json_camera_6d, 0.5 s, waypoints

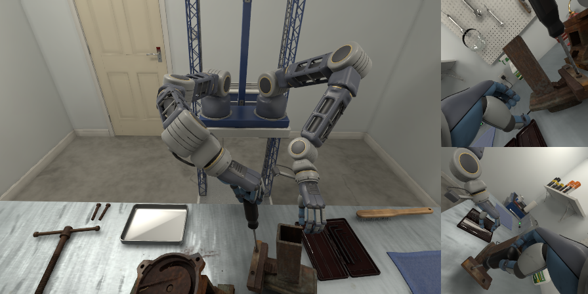R 68 122 531, 18 82 54, 94 2 -34, 14, tips 14 21 104, 13 58 105, 5 38 53, -9 36 47. L 235 216 631, -8 98 17, -8 -17 98, 30, tips 13 -18 105, 18 -61 105, 3 -60 105, -10 -61 102. Camera 667, 0 -82 -57
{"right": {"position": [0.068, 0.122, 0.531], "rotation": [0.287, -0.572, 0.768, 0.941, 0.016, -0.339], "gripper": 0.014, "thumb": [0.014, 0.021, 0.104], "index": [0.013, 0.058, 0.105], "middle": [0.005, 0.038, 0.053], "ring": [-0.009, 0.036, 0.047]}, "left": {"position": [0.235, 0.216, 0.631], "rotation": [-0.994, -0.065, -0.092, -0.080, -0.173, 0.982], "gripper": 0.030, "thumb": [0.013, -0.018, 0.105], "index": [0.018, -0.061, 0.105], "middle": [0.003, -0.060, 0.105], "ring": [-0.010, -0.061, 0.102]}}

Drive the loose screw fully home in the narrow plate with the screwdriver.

{"right": {"position": [0.071, 0.130, 0.535], "rotation": [0.293, -0.571, 0.766, 0.939, 0.020, -0.344], "gripper": 0.000, "thumb": [0.018, 0.055, 0.089], "index": [0.019, 0.024, 0.088], "middle": [0.005, 0.038, 0.053], "ring": [-0.009, 0.036, 0.047]}, "left": {"position": [0.235, 0.216, 0.631], "rotation": [-0.994, -0.065, -0.092, -0.079, -0.173, 0.982], "gripper": 0.030, "thumb": [0.013, -0.018, 0.104], "index": [0.018, -0.061, 0.105], "middle": [0.004, -0.060, 0.105], "ring": [-0.010, -0.062, 0.102]}}
